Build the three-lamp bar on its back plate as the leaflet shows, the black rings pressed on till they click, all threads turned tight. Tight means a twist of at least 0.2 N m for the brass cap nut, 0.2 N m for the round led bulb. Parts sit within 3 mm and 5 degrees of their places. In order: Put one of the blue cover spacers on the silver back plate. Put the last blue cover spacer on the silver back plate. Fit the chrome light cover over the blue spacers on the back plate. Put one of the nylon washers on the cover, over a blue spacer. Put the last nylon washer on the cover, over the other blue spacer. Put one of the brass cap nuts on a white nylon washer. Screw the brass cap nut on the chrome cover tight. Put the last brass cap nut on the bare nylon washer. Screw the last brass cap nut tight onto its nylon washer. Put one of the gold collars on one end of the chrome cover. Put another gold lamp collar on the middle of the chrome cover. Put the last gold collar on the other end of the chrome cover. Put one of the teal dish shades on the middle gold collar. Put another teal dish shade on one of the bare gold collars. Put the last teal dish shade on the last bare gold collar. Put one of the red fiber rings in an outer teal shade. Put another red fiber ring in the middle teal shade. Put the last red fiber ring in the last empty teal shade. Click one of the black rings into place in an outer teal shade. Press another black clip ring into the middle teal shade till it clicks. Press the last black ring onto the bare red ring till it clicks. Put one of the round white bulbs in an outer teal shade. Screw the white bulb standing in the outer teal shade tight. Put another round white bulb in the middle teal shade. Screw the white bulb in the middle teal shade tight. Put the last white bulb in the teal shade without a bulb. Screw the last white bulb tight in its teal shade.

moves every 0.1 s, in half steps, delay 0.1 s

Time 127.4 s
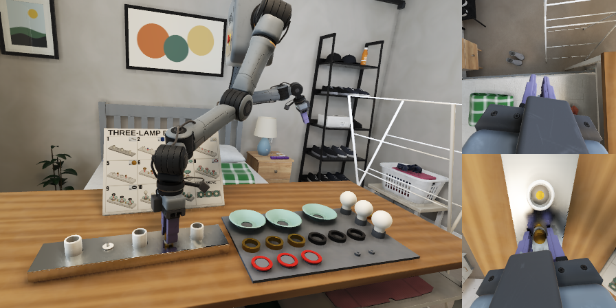C515 R466603404499600500442500582033e505517478 L620547646546587517505517402014e507523635

R498500499501398498500
R500500497500398500500
R500500500500400500500
R500500503501400498500
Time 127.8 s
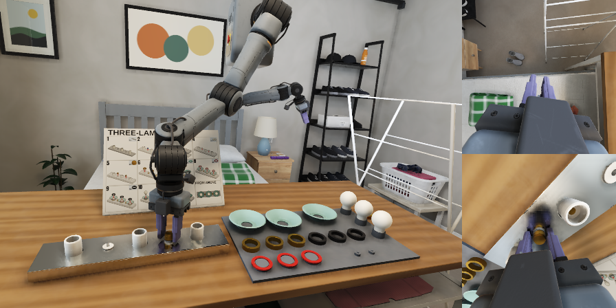C515 R466603404500600500404500527033e495512476 L620547646546587517505517402014e507523635

R500498500501398498500
R500498500498398499500
R500500500498398499500
R499500502500398500500
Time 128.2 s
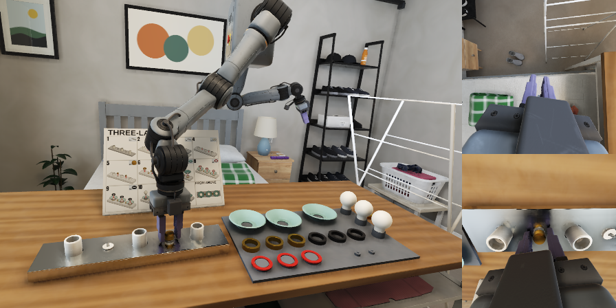C515 R466603404500600500418500443033e487506474 L620547646546587517505517402014e507523635

R500498497500398500500
R501500498500398500500e481476482
R500500500500400500500
R500500500500398500500
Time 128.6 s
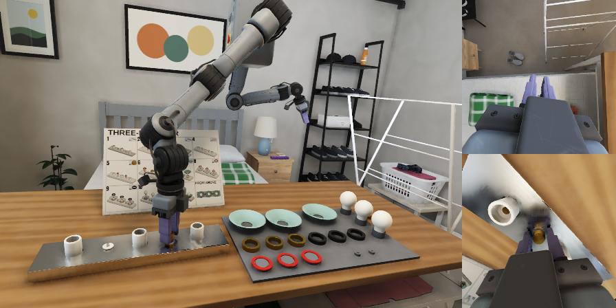C515 R466603404500600500473500404033e481500471 L620547646546587517505517402014e507522636

R498498499500398500500e483478483
R500498500500398500500
R502500501500398500500
R500500500500422500500
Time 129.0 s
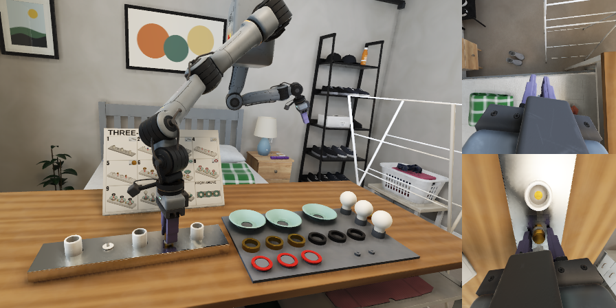C515 R466603404500600500549500413033e477495467 L620548646546587517505517402014e507522636

R500500500500462500500
hold
hold
hold
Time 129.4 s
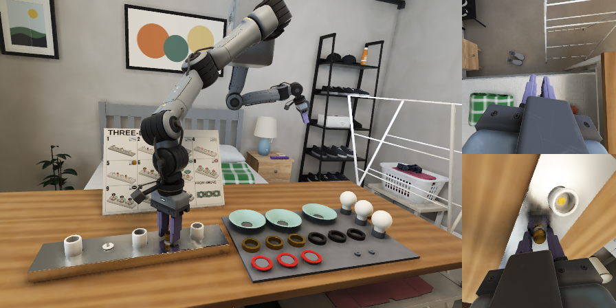C515 R466603405500600500583500444033e475492465 L620547646546587517505517402014e507522636

R501500498500502500489
hold
hold
hold
